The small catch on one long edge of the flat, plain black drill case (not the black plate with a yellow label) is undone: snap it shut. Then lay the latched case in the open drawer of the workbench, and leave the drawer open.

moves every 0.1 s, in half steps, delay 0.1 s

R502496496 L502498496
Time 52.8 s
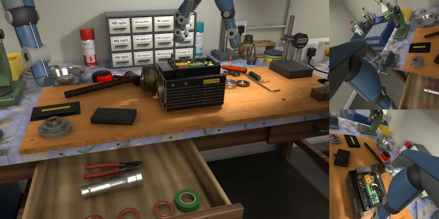C527 R531545457500600500414500552154t526483696i537667699m507668700r478668694e622393409 L435532356500600500586500448154t526517696i537333698m507332700r478331694e502412247

Ri499500500m500497500
Ri496500500m500469498r500484502
R500496498i493500499m501431477r500434490
Ri492500499m503415440r502407454
Ri494501499m503440434r504423417
Rm503476454r504466428
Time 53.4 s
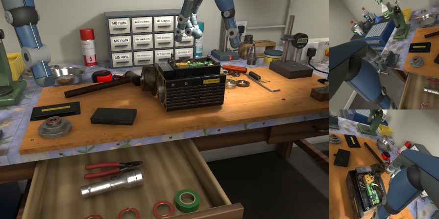C527 R531545457500600500414500552122t526483696i530667698m508594672r478599679e622393409 L435532355500600500586500448154t526517696i537333698m507332700r478331694e502412247

Ri499500500m501494482
Rm500498490r500500489 L502496498
Rt500501500i500499500m500500493
R493496493500504500500t500509502i499491503r500500499
R479496488500508500500t500514502i499486502
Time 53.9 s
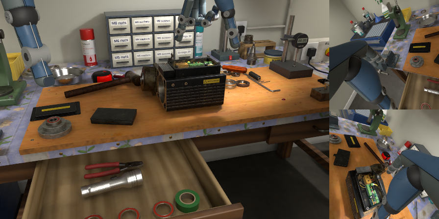C527 R531545457500600500414500552110t527482696i527667698m510570621r482565607e622393409 L435532356500600500586500448154t526517696i537333698m507332700r478331694e502412247

R458496476502518500500t500514501i500482501
R435496466502526500500i500488500
R420496458502532500500t500504500i500489500
R412496453502534500500i500487500
R410496455502536500500t500503498i500488500
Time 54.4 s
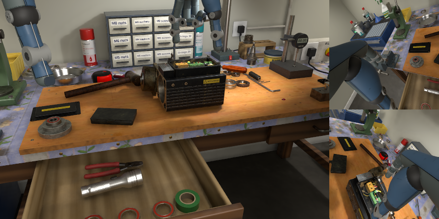C527 R521545453500600499422501563082t527500700i526645700m511570620r482565606e606393394 L435532356500600500586500448154t526517696i537333698m507332700r478331694e502412247

R410498453504536500500t500510500i500489500
R410502453504536500500t500512500i500495500e375584337
R416506456504534500500t500511500i500495500e393588361
R431508463504528500500t500510500i500496500e422576408
R448508473504522500500t500511500i500496500e450556455
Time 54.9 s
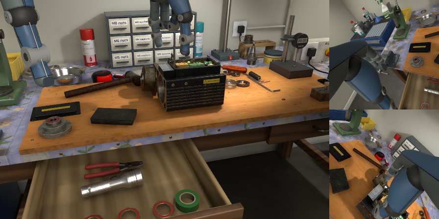C527 R502545444500600499442501582063t527511698i527630700m511570620r482565606e582405362 L435532355500600500586500448154t526517696i537333698m507332700r478331694e502412247

R460508480504520500500t499500500i500498500e467542489
R463506484502518502500t500507499i501489499m500500497r500500498e473534507
R456512480502520502500t500504500i500499500m500499500r499500500e470538515
R440522472502528502500m500500501r500500501e462554522
R425534465502536502500t500502500i499505500r500500501e451574529
